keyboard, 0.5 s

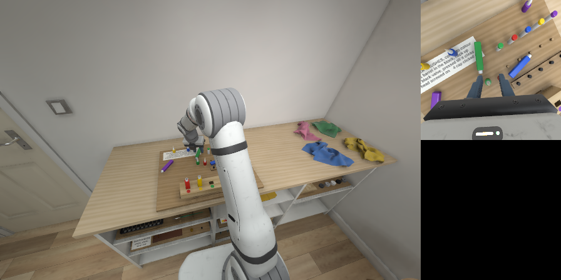R -71 566 623, 19 95 26, 97 -13 -22, 36. Base. Camera 679, 0 62 79, 100 0 0

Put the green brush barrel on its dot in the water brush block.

> a16 f33 w32 i8 j5
